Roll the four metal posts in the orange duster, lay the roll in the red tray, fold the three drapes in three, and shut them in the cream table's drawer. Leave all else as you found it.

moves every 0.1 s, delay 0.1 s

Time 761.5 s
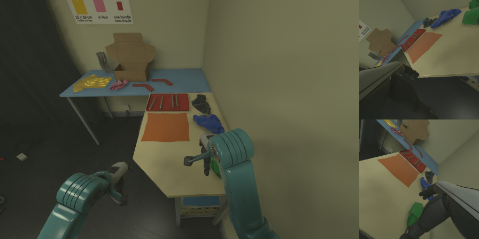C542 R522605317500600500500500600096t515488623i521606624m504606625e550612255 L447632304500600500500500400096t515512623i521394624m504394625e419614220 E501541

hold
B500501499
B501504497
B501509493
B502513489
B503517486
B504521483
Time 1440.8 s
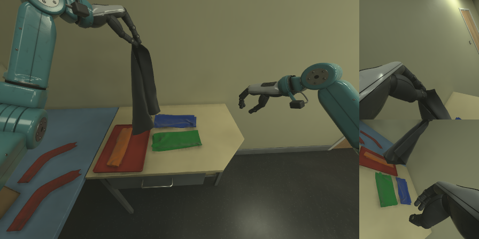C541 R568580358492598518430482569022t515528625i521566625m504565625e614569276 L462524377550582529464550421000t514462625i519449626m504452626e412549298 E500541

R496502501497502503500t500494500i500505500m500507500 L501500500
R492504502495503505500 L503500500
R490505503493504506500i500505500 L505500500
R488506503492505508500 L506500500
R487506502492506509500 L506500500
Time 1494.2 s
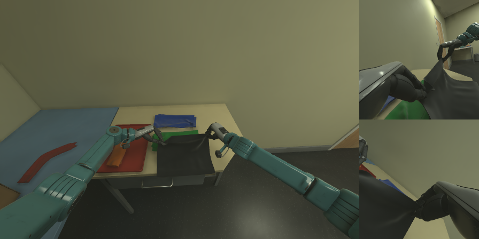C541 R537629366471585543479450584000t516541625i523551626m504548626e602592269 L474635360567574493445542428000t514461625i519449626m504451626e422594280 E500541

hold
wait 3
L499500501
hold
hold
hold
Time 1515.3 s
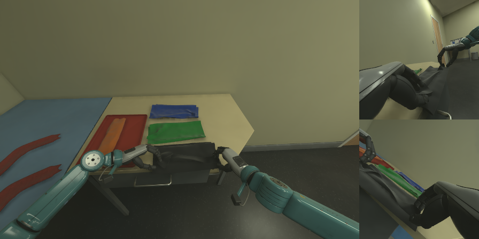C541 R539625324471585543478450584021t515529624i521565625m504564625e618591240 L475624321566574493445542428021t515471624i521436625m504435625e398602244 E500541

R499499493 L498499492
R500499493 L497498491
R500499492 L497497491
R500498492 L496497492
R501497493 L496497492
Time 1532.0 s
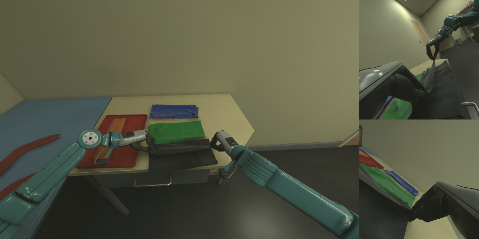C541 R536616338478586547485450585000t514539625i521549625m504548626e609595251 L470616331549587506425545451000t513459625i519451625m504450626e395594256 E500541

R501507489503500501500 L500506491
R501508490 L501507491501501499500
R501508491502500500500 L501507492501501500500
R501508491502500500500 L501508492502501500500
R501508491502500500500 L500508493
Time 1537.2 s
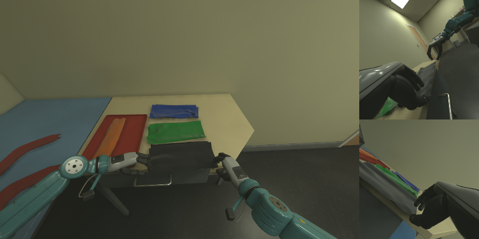C541 R538624318477583550485446583020t515529624i521564625m504564625e613597231 L465623313551586510425549456021t516471624i521436625m504435625e387594238 E500541

R502487500491500498500e511487521 L495484495
R502486500491500498500 L495483495
R502486500491500498500 L496484495
R502489500493500498500 L497487495
R501492500495500499500 L497491497
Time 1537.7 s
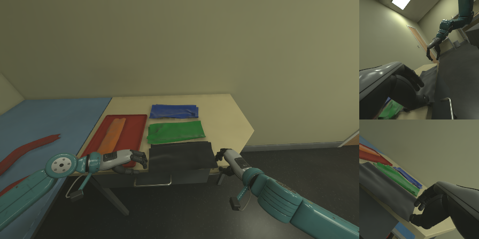C541 R540617318480591537484460590020t515529624i521564625m504564625e616592240 L463615310550586510425549456021t516471624i521436625m504435625e382590236 E500541

R501496500 L498495498
R501498500499500500500
R500500500
hold
hold
B493499500
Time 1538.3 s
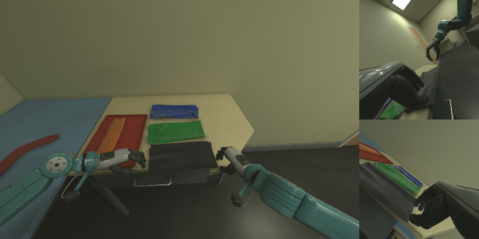C541 R540616318480592534484462591020t515529624i521564625m504564625e617591242 L462613310551586510425549456021t516471624i521436625m504435625e382589236 E500541

B479498500
L501499498501500500500 B464497499
B453495499
L500499499 B445494499
B442494499
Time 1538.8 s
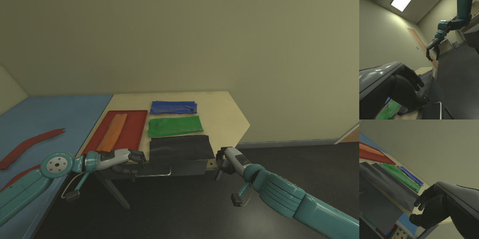C541 R540616318480592534484462591020t515529624i521564625m504564625e617591238 L462613310551586510425550456021t516471624i521436625m504435625e382589233 E500541

B443494499
B448495499
B457496499
B470497500
B484498500
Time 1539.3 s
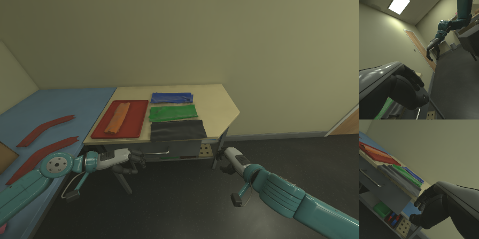C541 R540616318480592535484462591020t515529624i521564625m504564625e617591243 L462613310551586511425550456021t516471624i521436625m504435625e382589237 E500541

hold
hold
hold
hold
hold
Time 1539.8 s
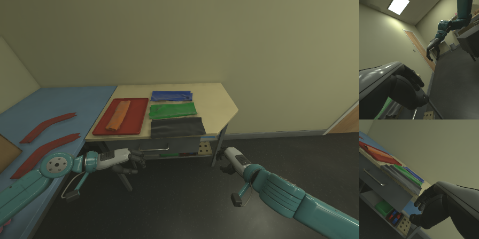C541 R540616318480592534484462591020t515529624i521564625m504564625e617591242 L462613310551586510425550456021t516471624i521436625m504435625e382589236 E500541

hold
hold
Le495493503
Le488482507
Le485475510
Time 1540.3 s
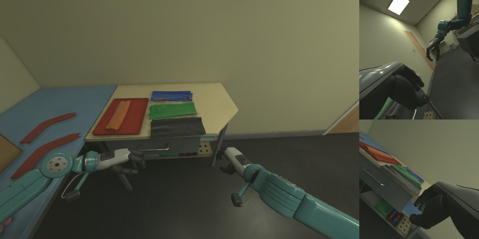C541 R540616318480592534484462591020t515529624i521564625m504564625e617591242 L462613310551586510425550456021t516471624i521436625m504435625e379585237 E500541

Le486473511
Le488475511
L500500500e490477511
Le492479510
Le494481509
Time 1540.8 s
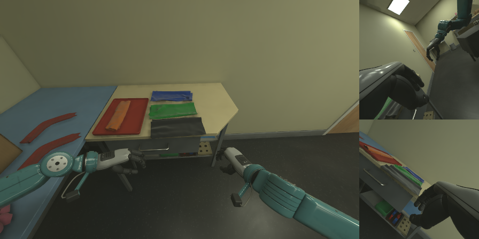C541 R540616318480592534484462591020t515529624i521564625m504564625e617591242 L462613310551586510425550456021t516471624i521436625m504435625e373573243 E500541

Le495483509
Le496484508
Lt499504501i500495501m500495501e497487507
L499501501501498500500t499510501i500489501m500490501
L500503503501496499500t500511500i500488500m500489500
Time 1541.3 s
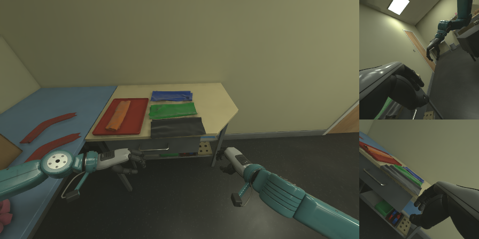C541 R540616318480592534484462591020t515529624i521564625m504564625e617591242 L462613310550586512426550455028t515475625i521431626m504431626e371565246 E500541

L500505505502493498500m500492500
L500506507503491497500
L500508508504488496500t500502500
L500509510505486496500
L500510510506485497500
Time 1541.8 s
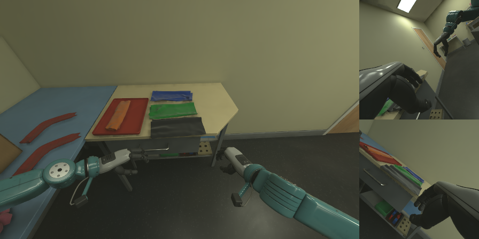C541 R540616318480592534484462591020t515529624i521564625m504564625e617591242 L462617314552582526438557446045t515483624i521423625m504423625e372569244 E500541

L500509511506485497500
L501510511506485497500
L500510511506485498500e509520494
L501510510506485498500e511521494
L501510510506484498500
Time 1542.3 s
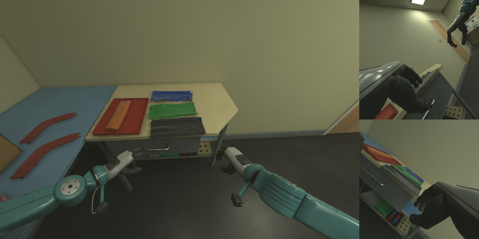C541 R540616318480592534484462591020t515529624i521564625m504564625e617591242 L462622321545575548457566438045t515483624i521423625m504423625e376579241 E500541

L501510511506484498500
L501510511506485499500
L501510512507485499500
L502512512506485499500
L502514514505486500500
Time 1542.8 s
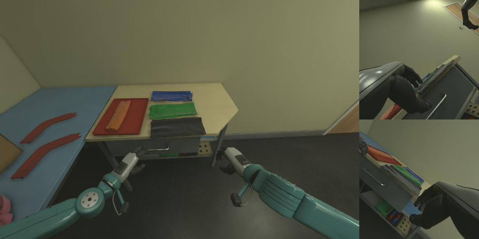C541 R540617318480592534484462591020t515529624i521564625m504564625e617591242 L462628329529567568479574436045t515483624i521423625m504423625e385592239 E500541

L502515516505486500500
L503517516505486500500
L503518516504487500500
L503518517504487501500
L503517518504487501500
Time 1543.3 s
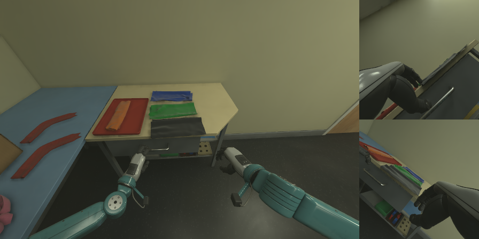C541 R540617318480592534484462591020t515529624i521564625m504564625e617591242 L462636338512562578492579439045t515483624i521423625m504423625e400605241 E500541

L503515516504488501500
L502513513503490501500
L501509508502493500500
L501505505501496500500
hold
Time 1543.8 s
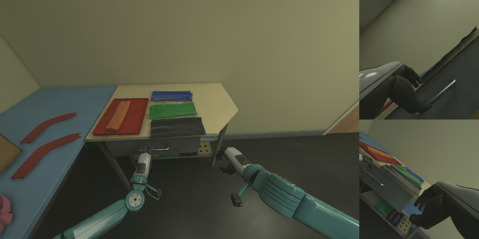C541 R540617318480592534484462591020t515529624i521564625m504564625e617591242 L463642344500558582501582442045t515483624i521423625m504423625e412610244 E500541

L500501501
hold
hold
L500502502501500500500t500496500i500503500m500504500
L500504505t500497500i500501500m500501500
L501507508502499500500t500491499i500505500m500503499
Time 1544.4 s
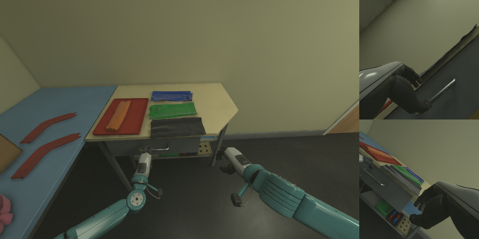C541 R540617318480592534484462591020t515529624i521564625m504564625e617591242 L463643345499557582501582443041t515481624i521425625m504425626e413610245 E500541

L501510509503499500500t500498500i500503500m500502500
L501511510503499500500t500495499i500504499m500503499
L501510511502499500500t500502500i500501500m500501500
L501511511502499500500t500496500i500503500m500501500
L501510511502499500500t500502501i500499501
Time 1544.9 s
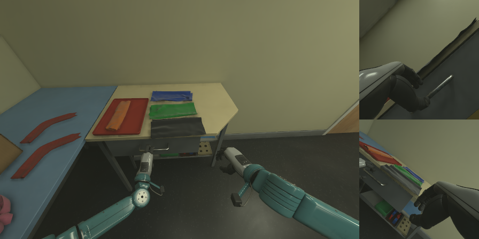C541 R540617318480592534484462591020t515529624i521564625m504564625e617591242 L463648350498553585502585447034t515477624i521428625m504428625e420611250 E500541

L500508509502499500500
L500506508
L501505507501499500500
L501504508
L501505508
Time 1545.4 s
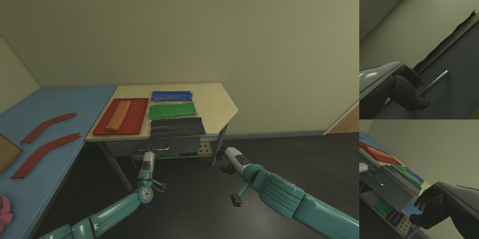C541 R540617318480592534484462591020t515529624i521564625m504564625e617591242 L463651355496550586502587450035t515478625i521428626m504428625e426611255 E500541

L500505507
L500503505
L500502504501500500500
L500502502
hold
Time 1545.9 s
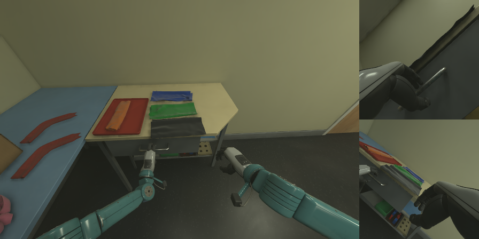C541 R540617318480592534484462591020t515529624i521564625m504564625e617591242 L463653358496549587502587451035t515478625i521428626m504428625e429610257 E500541

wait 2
Lt500494500i500506500m500505500
hold
Li500506500
Lt500495500i500506500m500505500
Lt500495500i500506500m500505500
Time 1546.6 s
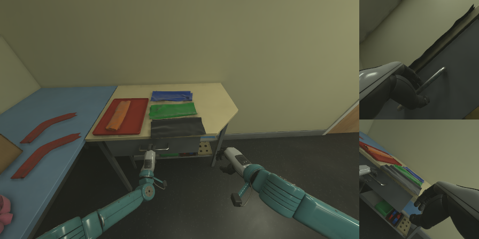C541 R540617318480592534484462591020t515529624i521564625m504564625e617591242 L463653358496549587502587451024t515473625i521434626m504433625e429610257 E500541

Li500506500
Lt500495500i500506500m500505500
Lt500495500i500506500m500505500
Lt500495500i500506500m500505500
Lt500495500i500502499m500505500
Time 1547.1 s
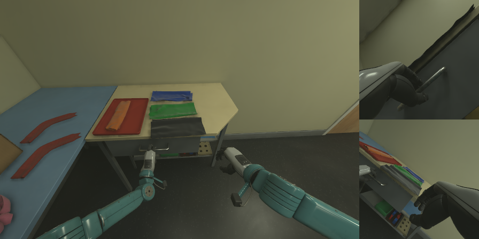C541 R540617318480592534484462591020t515529624i521564625m504564625e617591242 L463653358496549587502587451008t516465625i521442626m504441625e429610257 E500541

Lt499495500i500501499m500505500
Lt499495500m500505500
Lt500494500m500500499
Lt501488495i499510497m500504498
Lt503475488i499518493m501508495
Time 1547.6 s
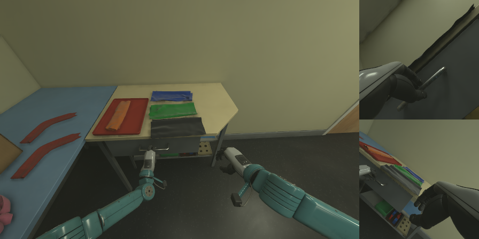C541 R540617318480592534484462591020t515529624i521564625m504564625e617591242 L463653358496550587502587451002t515460625i521442626m504444626e429610257 E500541

Lt505467480i498524488m501513493
Lt504469482m501511494
Lt504470483i497522489m500510495
hold
Lm500506497
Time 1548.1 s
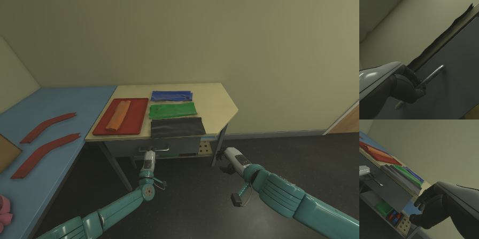C541 R540617318480592534484462591020t515529624i521564625m504564625e617591242 L463654358496550587502587450000t515455622i522447624m504451622e430610257 E500541

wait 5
L501496498
L501496496
L501496494
L501496494
L501496493
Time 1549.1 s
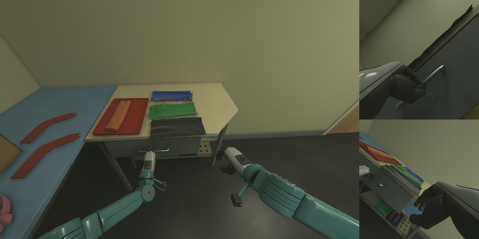C541 R540617318480592534484462591020t515529624i521564625m504564625e617591241 L463654356496550587502587450000t515455622i522447624m503451623e429610256 E500541

L501496493
L501496493
L501496494
L501496493
L501496493
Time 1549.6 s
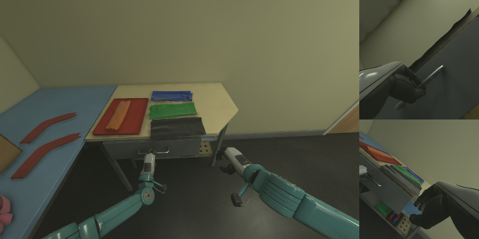C541 R540617318480592534484462591020t515529624i521564625m504564625e617591241 L464654353496550587502587450000t515455622i522447624m503451623e427611253 E500541

L501496493
L501496493
L501496493
L501496493
L501496493
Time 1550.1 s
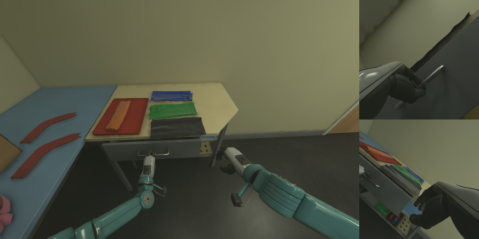C541 R540617318480592534484462591020t515529624i521564625m504564625e617591241 L464654350496550587502587450000t515455622i522447624m503451623e426612251 E500541

L501496493
L501496493
L501496493
L501496493
L501496493
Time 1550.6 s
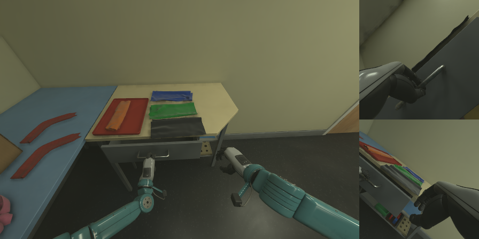C541 R540617318480592534484462591020t515529624i521564625m504564625e617591241 L464654347496550587502587450000t515455622i522447624m503451623e425612248 E500541

L501496493
L501496493
L501496493
L501496493
L501496493
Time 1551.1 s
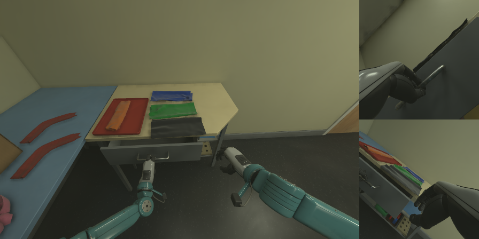C541 R540617318480592534484462591020t515529624i521564625m504564625e617591241 L464654344496550587503587450000t515455622i522447624m503451623e424613246 E500541

L501496493
L501496493
L501496493
L501496493
L501496493
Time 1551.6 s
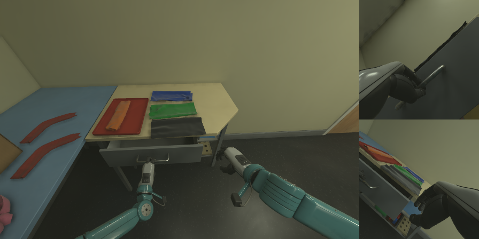C541 R540617318480592534484462591020t515529624i521564625m504564625e617591241 L465654341496550587502587450000t515455622i522447624m503451623e423613244 E500541

L501496493
L501496493
L501496493
L501496492
L501496492
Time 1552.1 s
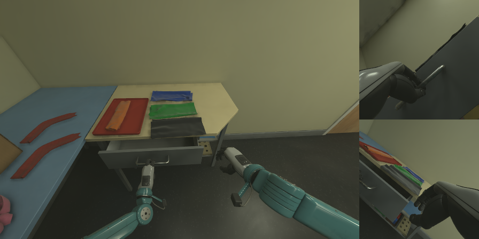C541 R540617318480592534484462591020t515529624i521564625m504564625e617591241 L465654337496550587503587450000t515455622i522447624m503451623e422614242 E500541

L501496493
L501496493
L501496493
L501496493
L501496493
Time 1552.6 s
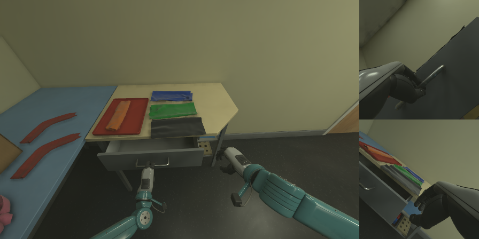C541 R540617318480592534484462591020t515529624i521564625m504564625e617591242 L465654334496550587502587450000t515455622i522447624m503451623e421614240 E500541

L501496493
L501496492
L501496492
L501496493
L501496493
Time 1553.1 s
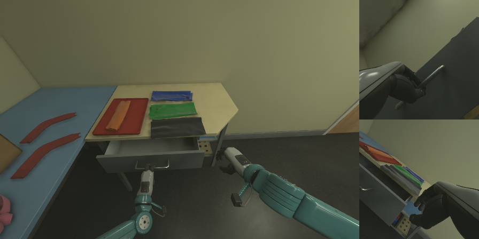C541 R540617318480592534484462591020t515529624i521564625m504564625e617591241 L465654332496550587503587450000t515455622i522447624m503451623e420614237 E500541

L501496493
L501496492
L501496493
L501496493
L501496493
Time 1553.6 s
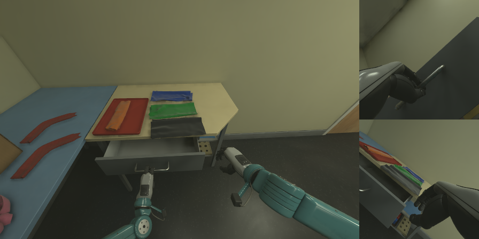C541 R540617318480592534484462591020t515529624i521564625m504564625e617591241 L465654329496550587503587450000t515455622i522447624m503451623e420614235 E500541

L501496492
L501496492
L501496493
L501496493
L501496492
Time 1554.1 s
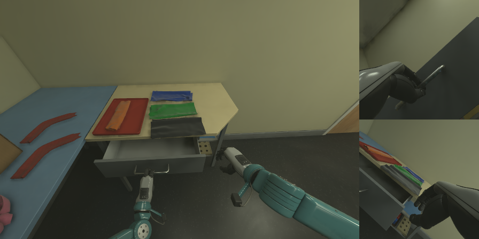C541 R540617318480592534484462591020t515529624i521564625m504564625e617591241 L466654326496550587502587450000t515455622i522447624m503451623e419614233 E500541

L501496492
L501496493
L501496493
L501496493
L501496492
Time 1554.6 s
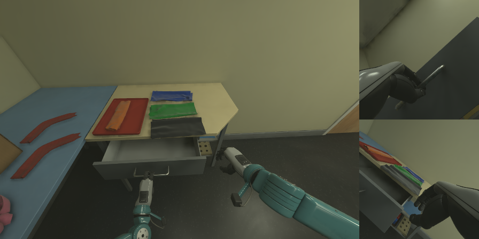C541 R540617318480592534484462591020t515529624i521564625m504564625e617591241 L466654322496550587502587450000t515455622i522447624m503451623e418614231 E500541

L501496492
L501496492
L501496493
L501496493
L501496493
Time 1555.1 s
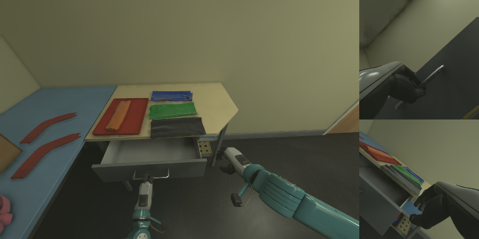C541 R540617318480592534484462591020t515529624i521564625m504564625e617591241 L466654319496550587503587450000t515455622i522447624m503451623e418614229 E500541

L501496492
L501496492
L501496492
L501496493
L501496493
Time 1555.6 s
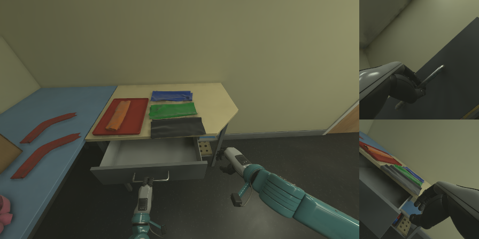C541 R540617318480592534484462591020t515529624i521564625m504564625e617591241 L466654316496550587502587450000t515455622i522447624m503451623e417614227 E500541

L501496493
L501496492
L501496492
L501496493501500500500
L501496493
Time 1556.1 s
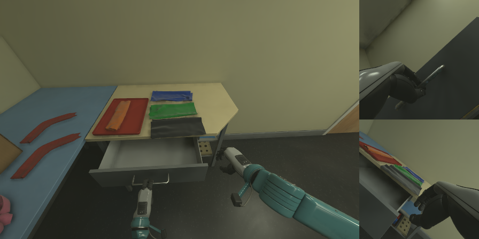C541 R540617318480592534484462591020t515529624i521564625m504564625e617591242 L467654313496550587502587450000t515455622i522447624m503451623e417614225 E500541

L501496493
L501496492
L501496492
L501496492
L501497493
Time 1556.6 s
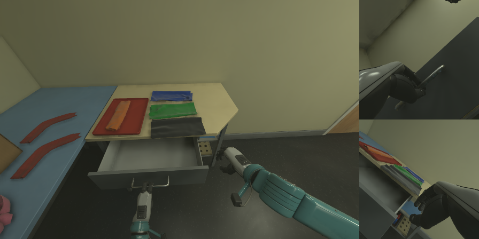C541 R540617318480592534484462591020t515529624i521564625m504564625e617591241 L467654310496549587503587451000t515455622i522447624m503451623e417614223 E500541

L501497493
L501496492
L501497492
L501497492
L501497492
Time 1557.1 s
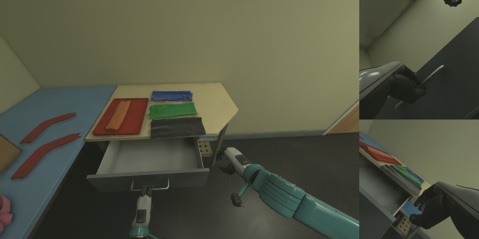C541 R540617318480592534484462591020t515529624i521564625m504564625e617591242 L467654307496549587502587451000t515455622i522447624m503451623e416614222 E500541

L501497492
L501497493
L501497493
L501497492
L501497492
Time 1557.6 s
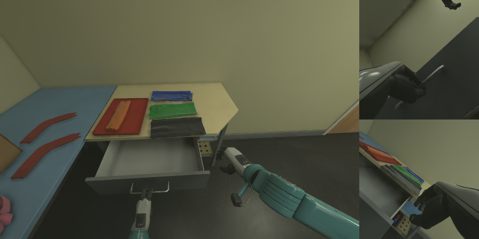C541 R540617318480592534484462591020t515529624i521564625m504564625e617591242 L467654304496549587503587451000t515455622i522447624m503451623e416613220 E500541

L501497492
L501497492
L501497492
L501497492
L501497493
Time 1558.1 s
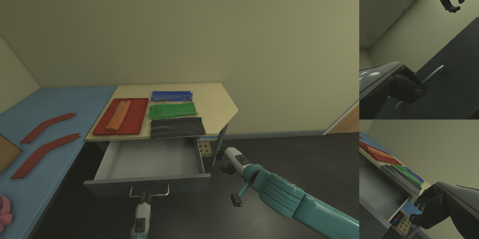C541 R540617318480592534484462591020t515529624i521564625m504564625e617591242 L467654301496549587503587451000t515455622i522447624m503451623e416613218 E500541

L501497492
L501497492
L501497492
L501497493
L501497493
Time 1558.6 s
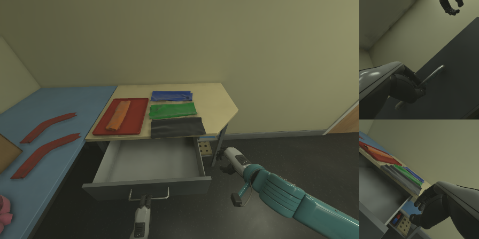C541 R540617318480592534484462591020t515529624i521564625m504564625e617591242 L468654298496549587503587451000t515455622i522447624m503451623e416613216 E500541

L501497492
L501497492
L501497492
L501497492
L501497492
